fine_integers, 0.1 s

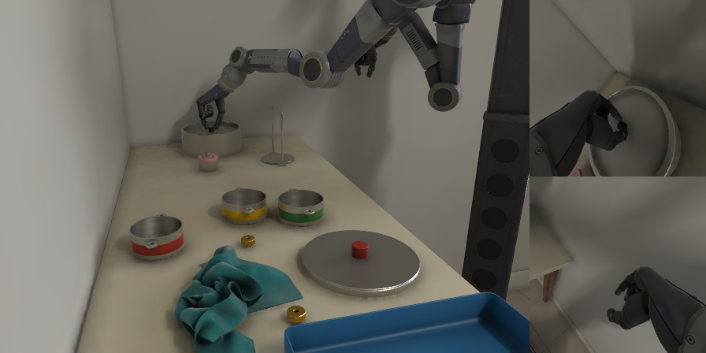R 354 -251 223, 3 -2 -100, 91 -42 4, 17, tips 15 25 124, 15 70 126, 6 43 74, -10 40 66, -21 39 59. L 720 137 84, 3 2 -100, -92 -38 -3, 7, tips 17 -31 124, 16 -62 125, 7 -45 63, -10 -43 56, -22 -42 51. Base. Camera -169 1228 404, 50 -80 -34, -85 -53 -3
35406,-25104,22296,26197,16730,315,1668,1487,2454,12432,1492,6952,12566,582,4291,7409,-952,4015,6580,-2120,3859,5915,71975,13651,8398,-25854,17320,-215,744,1664,-3096,12389,1648,-6225,12535,652,-4456,6305,-1009,-4333,5569,-2184,-4192,5127,0,0,0

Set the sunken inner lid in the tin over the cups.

35397,-25109,22305,26189,16725,313,1662,1496,2462,12433,1471,6922,12559,567,4305,7435,-956,4006,6532,-2110,3881,5872,70862,14578,10457,-26028,17054,-217,2039,1613,-2029,12402,1597,-7324,12541,652,-4456,6705,-1009,-4083,5819,-2134,-4042,5427,0,13,2
